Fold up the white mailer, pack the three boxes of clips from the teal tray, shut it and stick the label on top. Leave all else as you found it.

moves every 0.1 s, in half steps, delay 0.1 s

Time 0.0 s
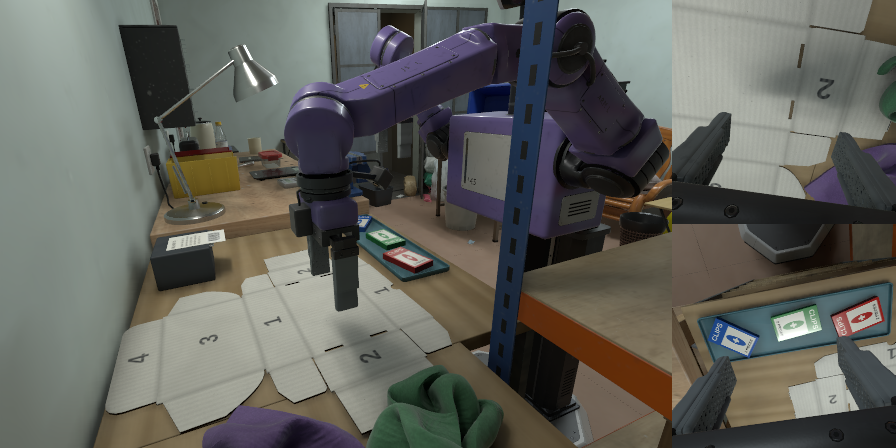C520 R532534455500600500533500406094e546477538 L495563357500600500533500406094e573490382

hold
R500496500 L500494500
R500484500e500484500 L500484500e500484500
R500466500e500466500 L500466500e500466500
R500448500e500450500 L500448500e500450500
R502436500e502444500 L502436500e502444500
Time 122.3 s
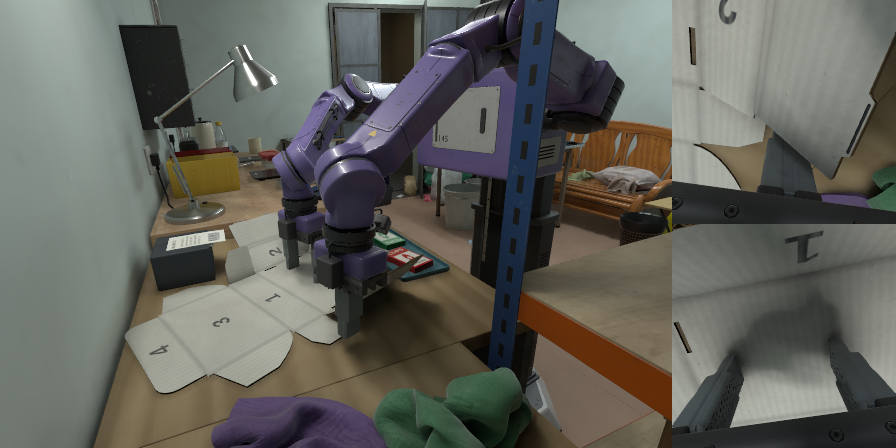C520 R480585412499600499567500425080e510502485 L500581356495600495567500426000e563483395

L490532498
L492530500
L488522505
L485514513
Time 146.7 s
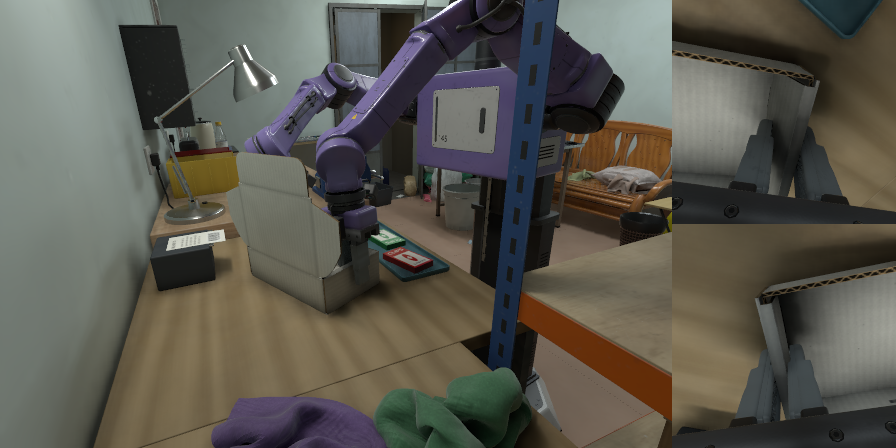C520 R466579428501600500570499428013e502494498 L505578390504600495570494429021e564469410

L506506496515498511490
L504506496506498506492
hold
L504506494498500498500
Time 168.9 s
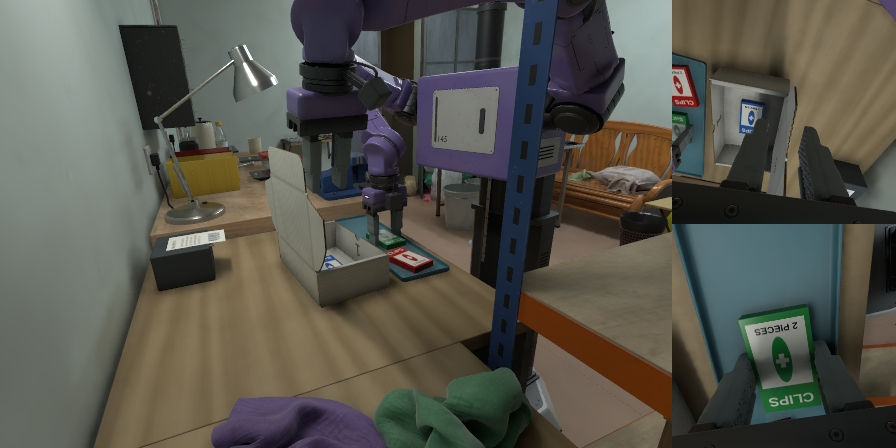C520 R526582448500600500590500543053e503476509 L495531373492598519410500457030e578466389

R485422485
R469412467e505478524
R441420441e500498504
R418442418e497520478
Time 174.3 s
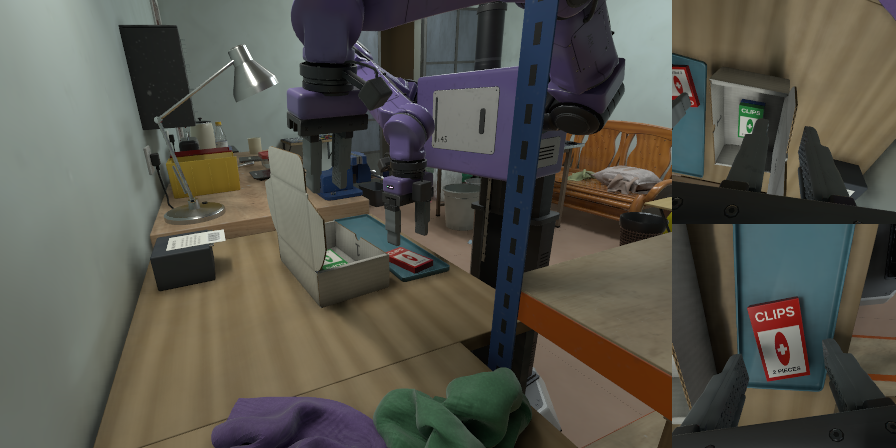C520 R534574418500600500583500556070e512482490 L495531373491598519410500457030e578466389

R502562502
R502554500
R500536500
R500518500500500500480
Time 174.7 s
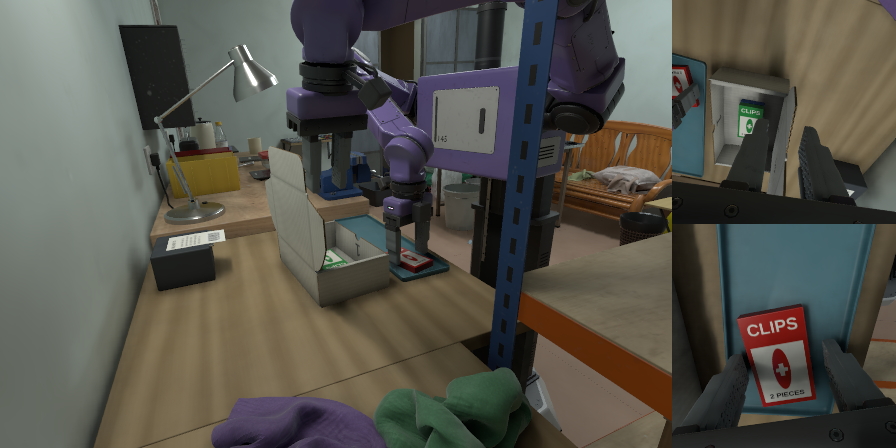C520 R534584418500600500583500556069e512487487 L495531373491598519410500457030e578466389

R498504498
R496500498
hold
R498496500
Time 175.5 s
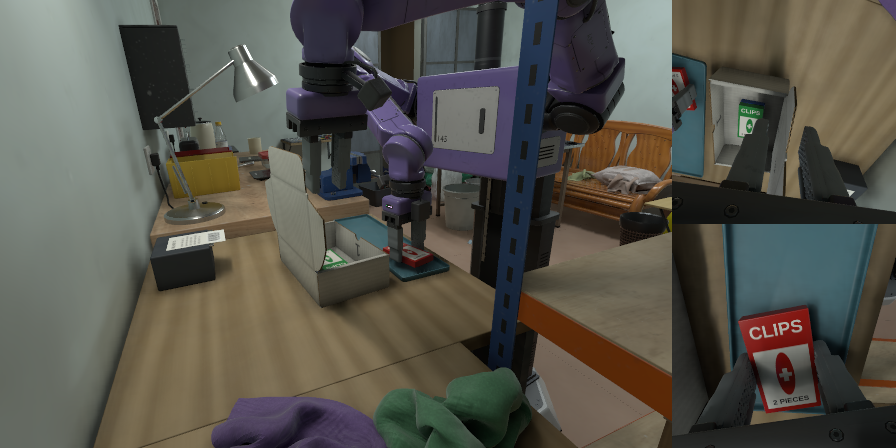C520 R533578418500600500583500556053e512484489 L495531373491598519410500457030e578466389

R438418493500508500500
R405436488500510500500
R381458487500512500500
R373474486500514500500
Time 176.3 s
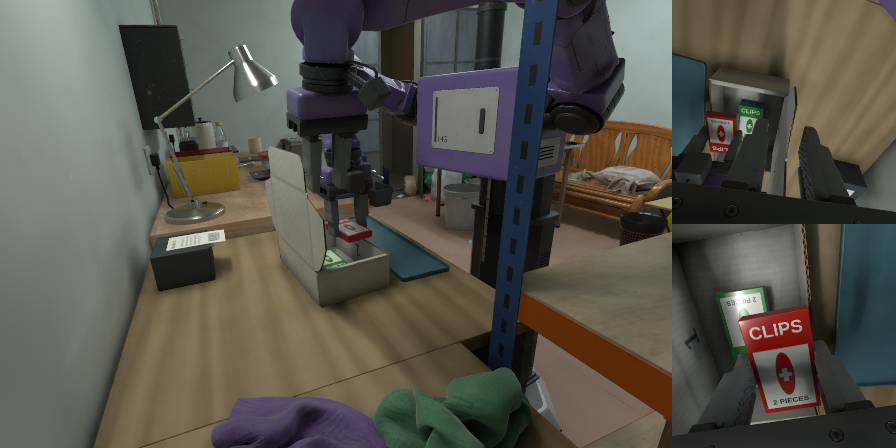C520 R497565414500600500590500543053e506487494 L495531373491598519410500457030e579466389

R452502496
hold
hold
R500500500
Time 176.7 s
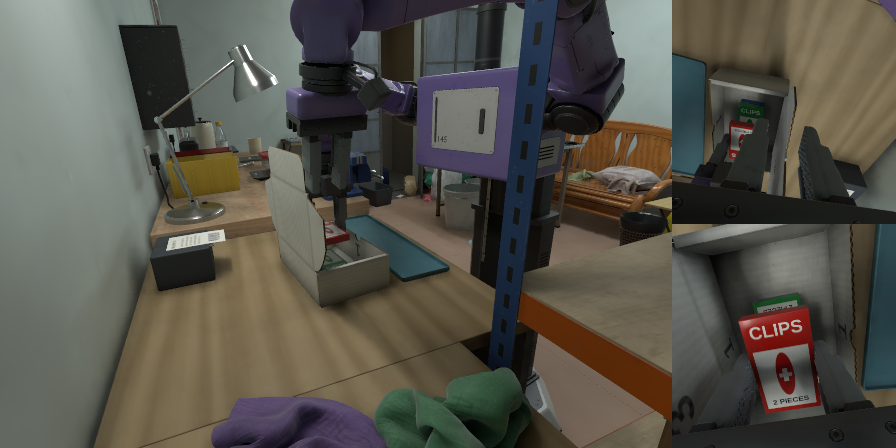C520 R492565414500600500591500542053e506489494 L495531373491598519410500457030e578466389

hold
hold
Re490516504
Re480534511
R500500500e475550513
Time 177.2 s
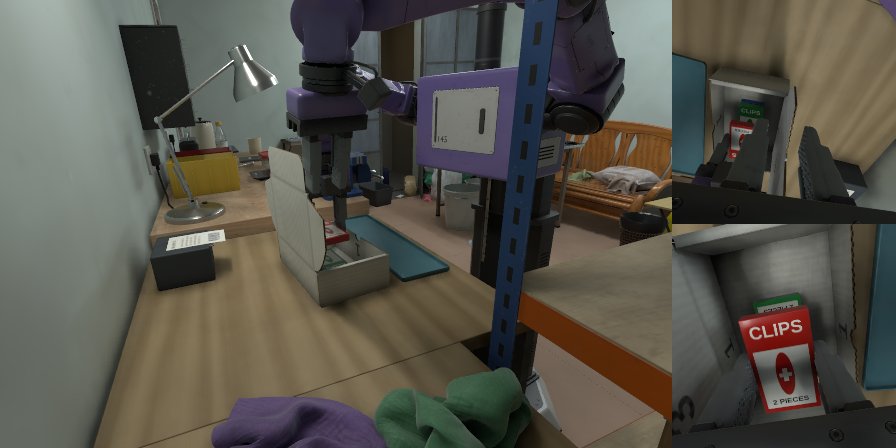C520 R492565413500600500591500542053e505491494 L495531373491598519410500457030e578466389

Re477554513
Re480554511
hold
hold
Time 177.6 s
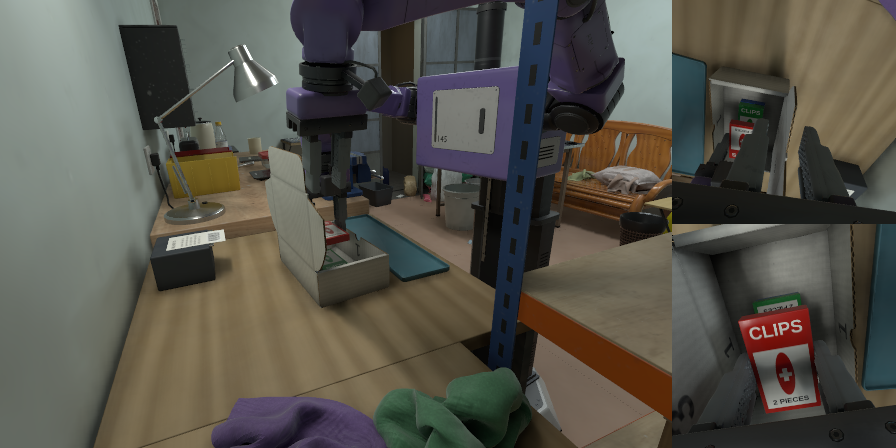C520 R492565413500600500591500542053e501500496 L495531373491598519410500457030e578466389

hold
hold
R500516500
R500532500
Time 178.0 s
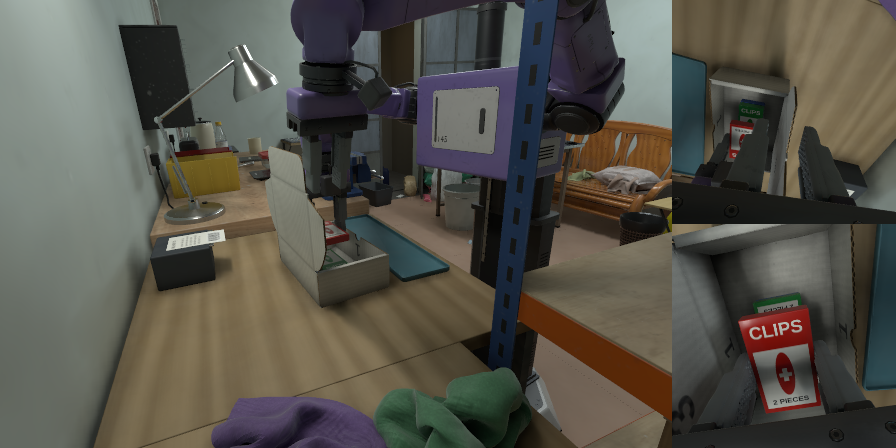C520 R492565413500600500591500542053e501501496 L495531373491598519410500457030e578466389

R500550500
R500558500e498534498
R500554500
R500542500
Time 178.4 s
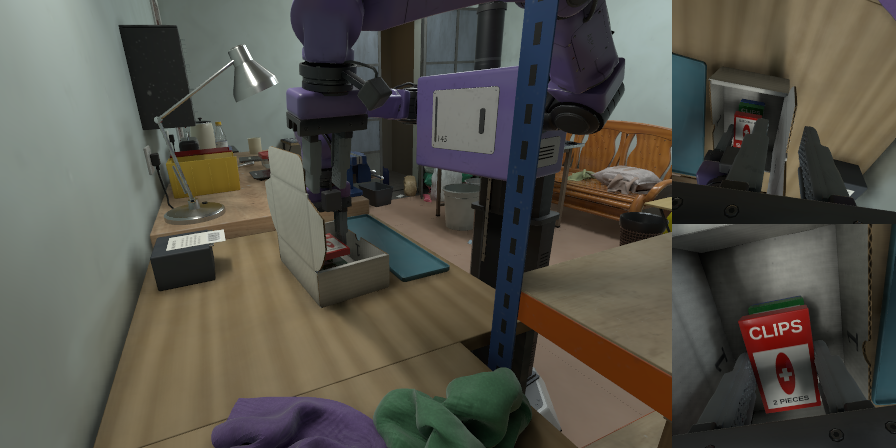C520 R492575413500600500591500542053e501506495 L495531373491598519410500457030e578466389

R500524500
R500510502500500500513
hold
hold
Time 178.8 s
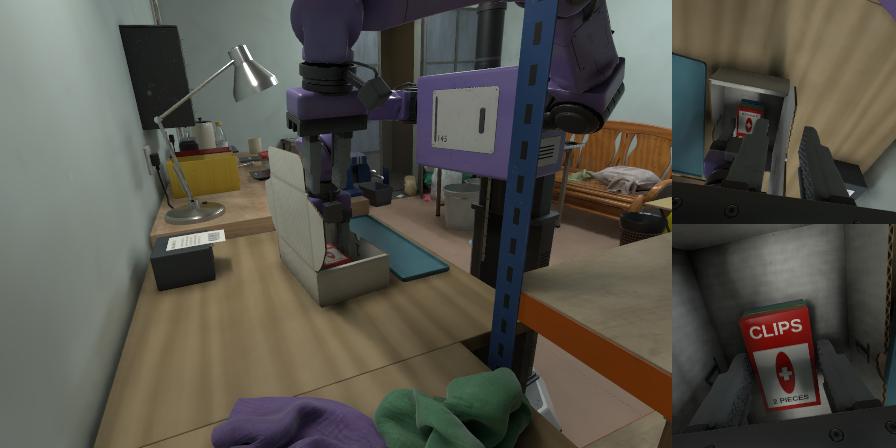C520 R492578413500600500591500542066e501507495 L495531373491598519410500457030e578466389

hold
R500494500
R500474500
R500446502
R495412512498500498500e489460527
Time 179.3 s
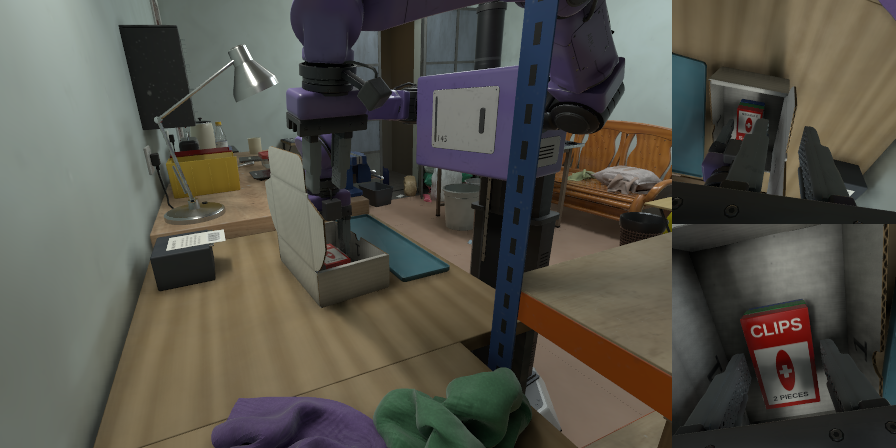C520 R492574414500600500591500542066e501505496 L495531373492598519410500457030e578466389

R489392529494500498500
R475388559490500496500
R464396586488500495464
R455404606486500491500e460460634
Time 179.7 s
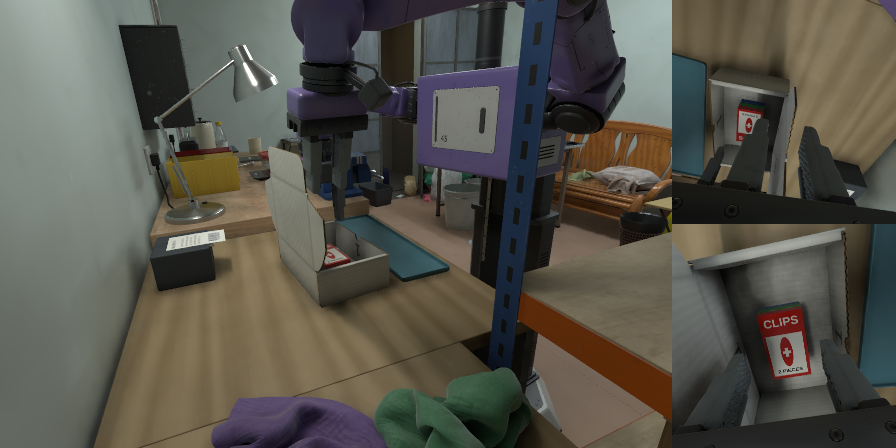C520 R488554424502600494591501542034e496495508 L495531373491598519410500457030e578466389

R453410612484500491500e466478638
R449412610484500491500
R440418601486500491500
R421434562488500493500
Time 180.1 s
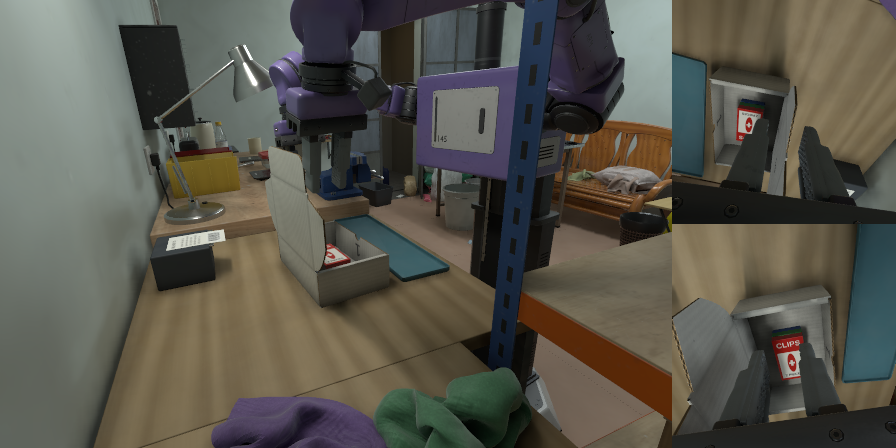C520 R480540440506599485591501542030e491492531 L495531373492598519410500457030e578466389

R405456518 L502500498
R403478482496498496500e500512454
R420494468
R451502474500500500500
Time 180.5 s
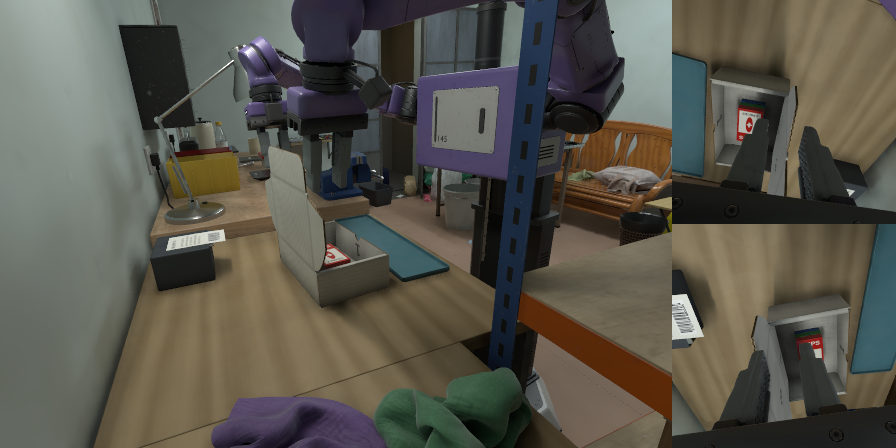C520 R464534441510598481590499543030e491492528 L495531373491598519410500457030e579466389

R477502489 L500498502
hold
L500498504
hold
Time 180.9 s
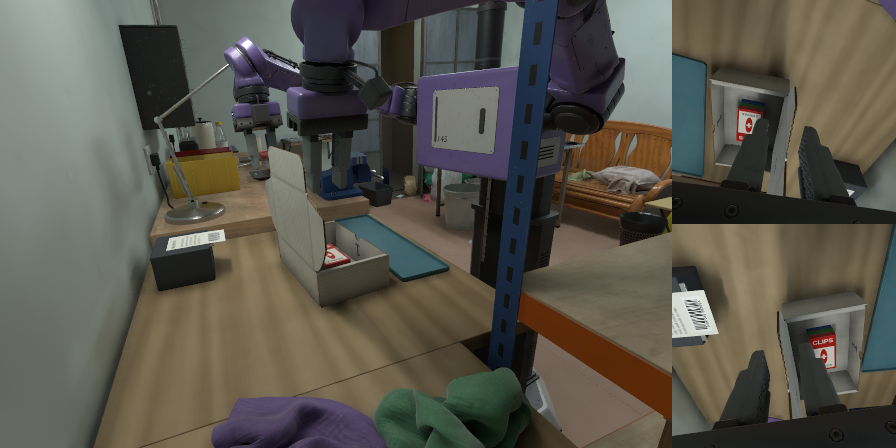C520 R461535440509598481591500542030e492493525 L495531373491598519410500457030e579466389

hold
hold
R500500498
R500500498 L502498500
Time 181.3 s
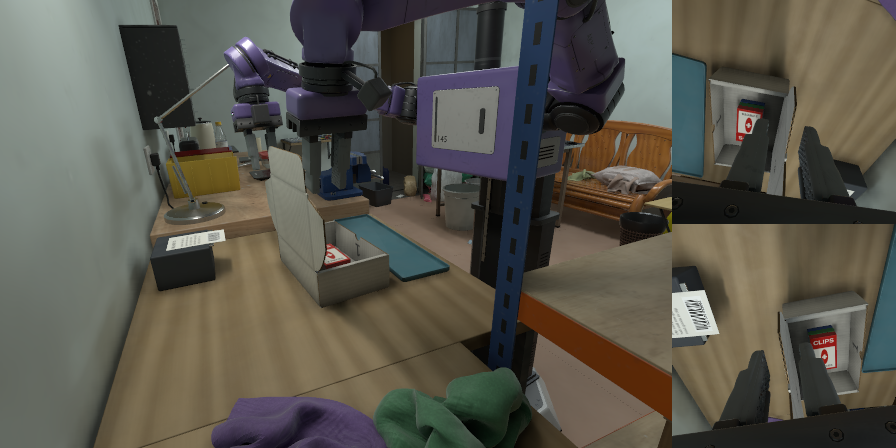C520 R461535439509598481591500542030e492493525 L495531373492598519410500457030e578466389

hold
hold
hold
hold
hold
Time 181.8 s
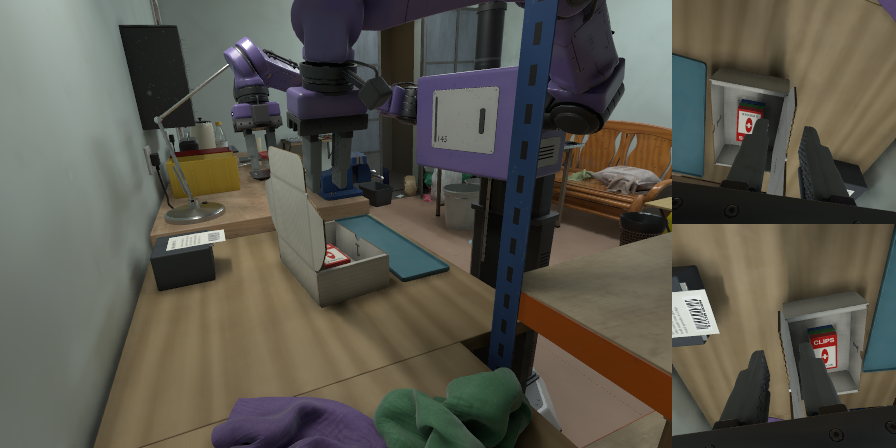C520 R461535439509598481591500542030e492493525 L495531373492598519410500457030e579466389

R502520498 L492518502
R504542494 L484536503
R504558490 L480554505500502500500
R504560490 L482560507
R504540492 L488560509
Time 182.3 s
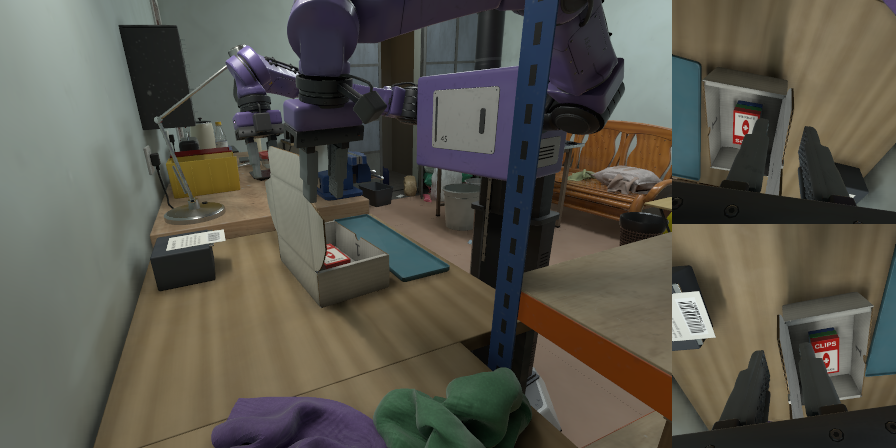C520 R462542438509598481591500542030e491496524 L493537373492598519409500458030e575470389

R504520498500500500470 L494554510500500502470
L498534508
hold
hold
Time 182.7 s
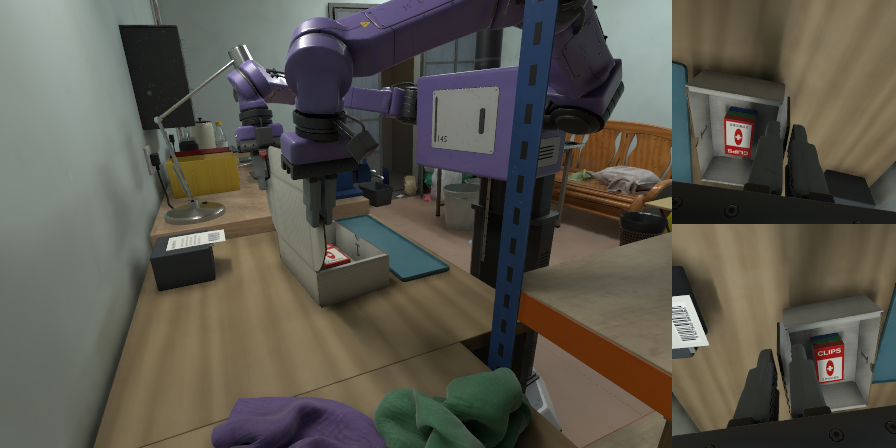C520 R462546438509598481591500542002e491497524 L491545375491598519409500458002e574471389

L500506500
hold
R500500498500502500500 L500506500500498498500
R502500500500514500500 L504506502500486498500
R508500502500530500500e499496516 L508506506500470498500
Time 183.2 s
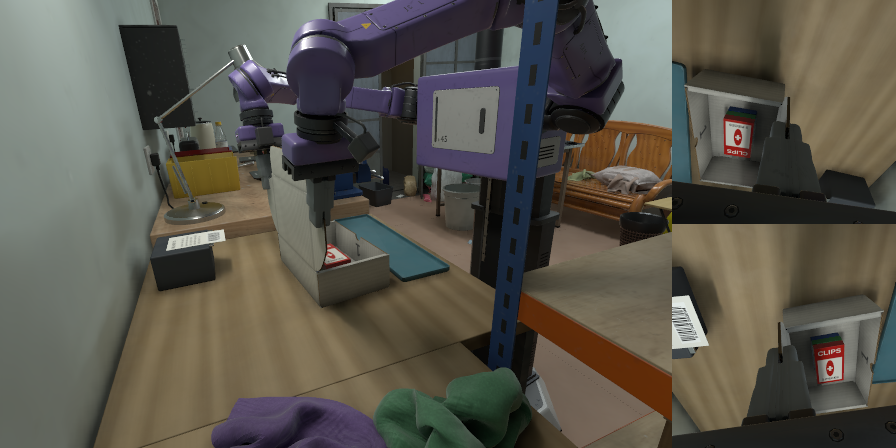C520 R462546438508598481592500540002e491497525 L492545375491598519410500456002e574471389

R514500503500552500500e499490526 L512506509500448498500
R520500503500570500500e501480528 L517506515500428498500
R526500501500586498500e505466524 L517506521500412498500
R530500497500598498500e509458514 L517506525500402498500
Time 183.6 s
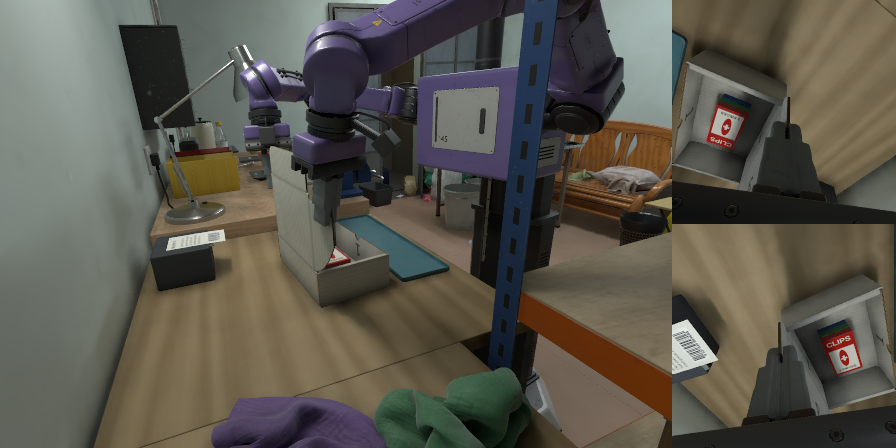C520 R465546438501598479600500504002e491494529 L494545377484598514433500426002e578464393

R530498493500602498500e512454499 L513506529500398498500
R529500487502604500500e517450485 L509506532500396498500
R527500483502602500500e521450469 L505506532500396496500
R523500479502600500500e524452459 L501506532500400496500
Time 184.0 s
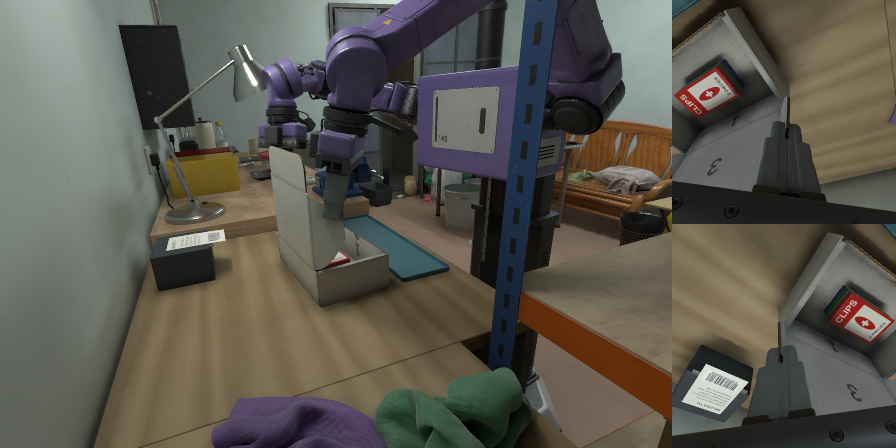C520 R471545437489598483583500445002e494485528 L496545382479598503488500401002e579455406

R519500477500592500500 L497506528500406496500
R515500477500584500500 L493506524500416498500
R511500481498566502500 L495506520500432500500e486502551
R509502486498548504500 L497506514500450502500e495500526
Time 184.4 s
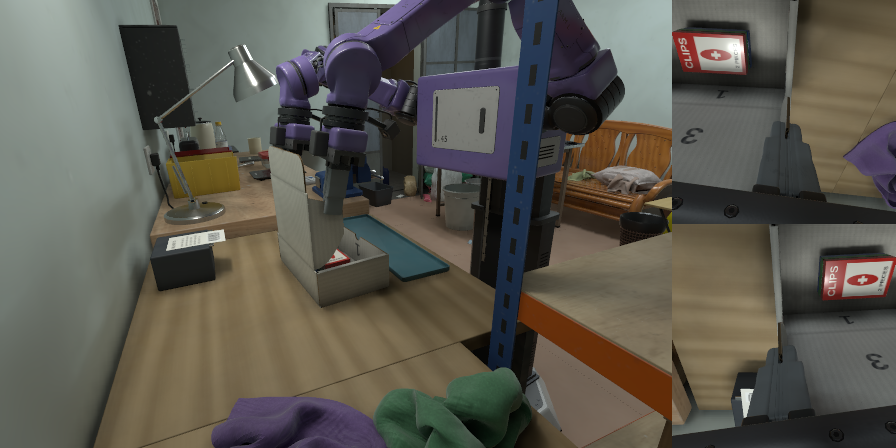C520 R474546433482598491542500409002e498478520 L496545387481598491541499409002e575454420

R506500490498528504500 L500506508500470502500e500500508
R502500494 L500506502
hold
hold
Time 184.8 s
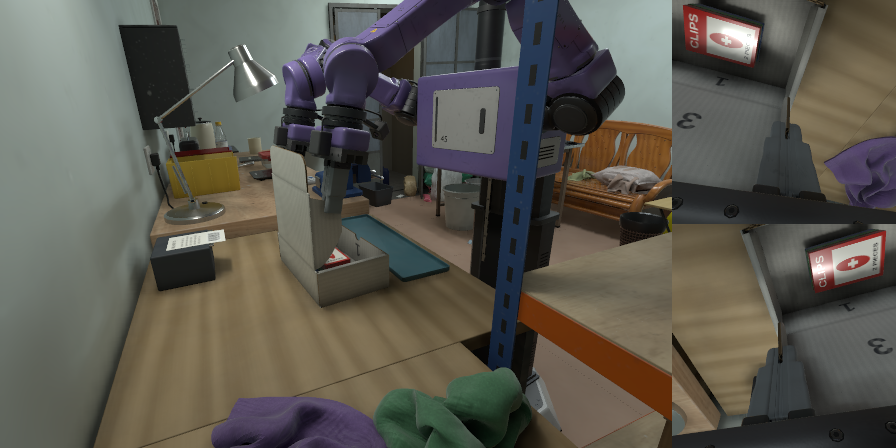C520 R475545432480598493534500406002e500476517 L496545387480597489549500413002e576454421

hold
hold
R508506504495500512500 L510512504494498510500e516486505
R518512507487500527500 L520518507489498525500e537472512
R531518515482500539500 L533524515484500537500e549462526
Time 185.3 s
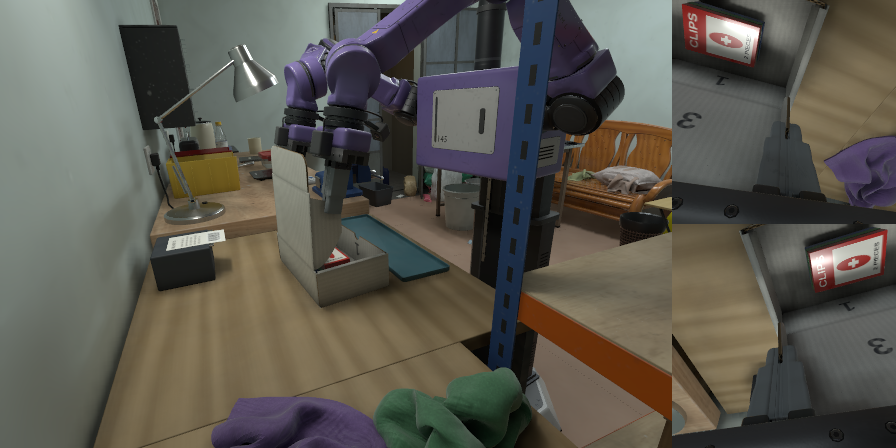C520 R476546433473596490534499406002e500475520 L496546388474596486550500413002e579452422

R537524516478500547500e517462525 L539530516480500543500
R537528518478498549500e523462511 L539534516478500547500
R533532519478498549500e526466497 L535538514476502547500
R527530515482496545500e523474483 L531536513480504541500
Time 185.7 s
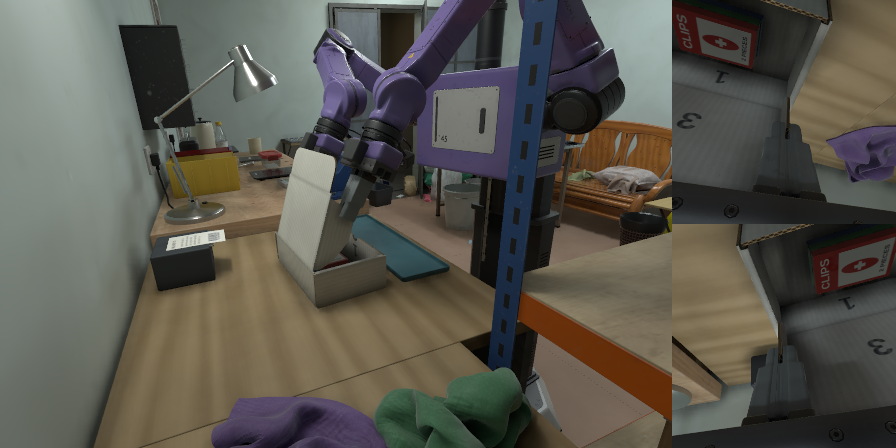C520 R482551436447582478536497407002e504468523 L503551391447581474548503412002e586447429

R523526511486496537500 L524530509481504531500
R512516505489496523500 L516520503489502519500
R506508502495498512500 L508512502494500508513
hold
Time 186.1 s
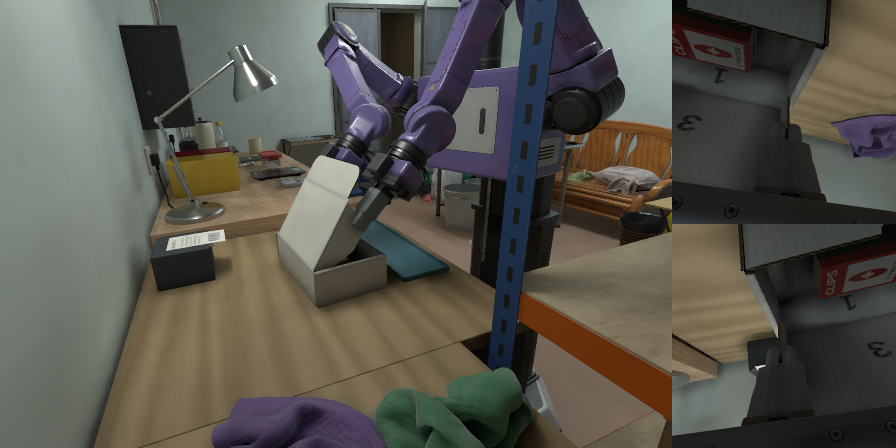C520 R485555437435570471538497408002e506466520 L506555392435569469546503411015e585448431

hold
L500500500
L502496502
L514484507
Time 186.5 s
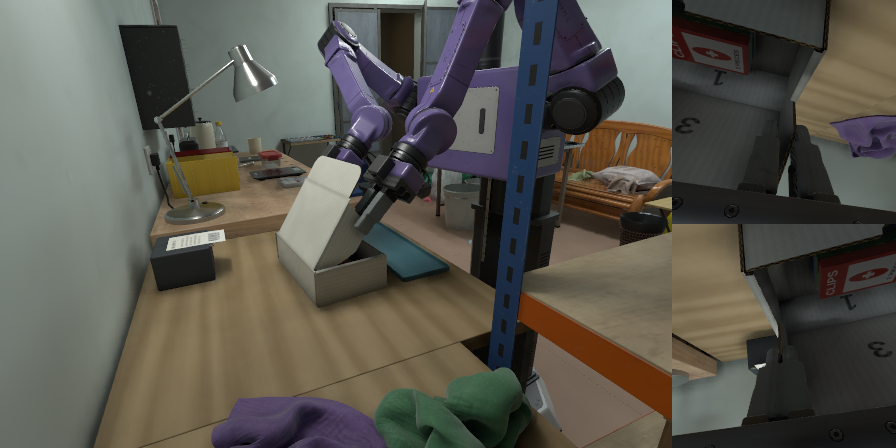C520 R485554438435570471538497408002e506466519 L506555392436570469546503411015e584448432

L528468509500502498500
L535458484498512492500
L528456455495526486500
L501468438489548474500
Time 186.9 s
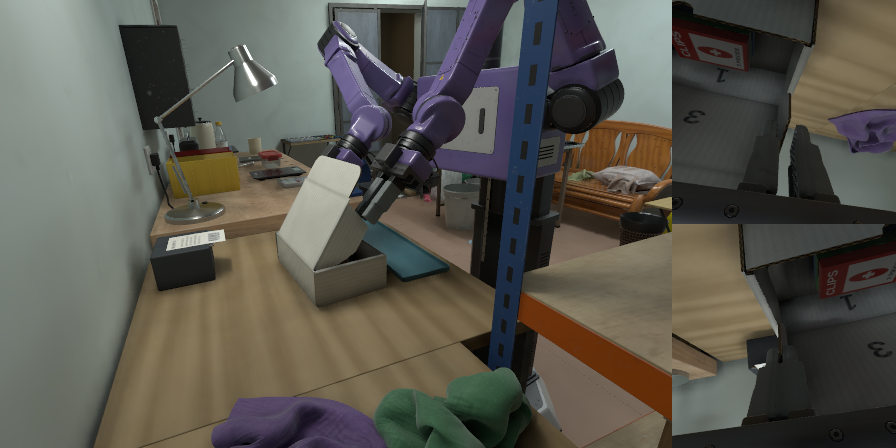C520 R485554438435570471538497408002e506466519 L511548390436572472540500409015e593443427

L473482437484566465500
L450494452482578457500
L437500469480582455500
R502504502496500504500 L431504483480582457500e461564392
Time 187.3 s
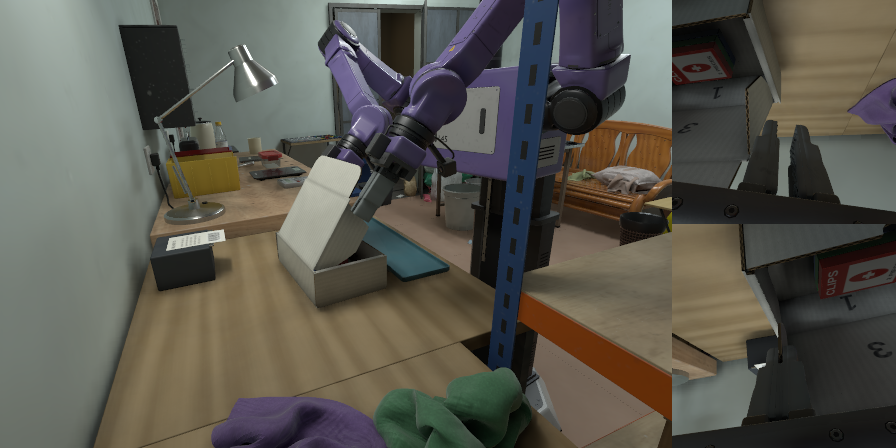C520 R485554437435570471538498408002e506466519 L504546382446584490497486401015e597447401

R504508502494500508500 L428510495478582457539e436572421
R506512504493500514500 L423520513480582457500e412580454
R506516504493500516500 L415530532480582457500e391590483
R508514502491498518500 L412540554482578459500
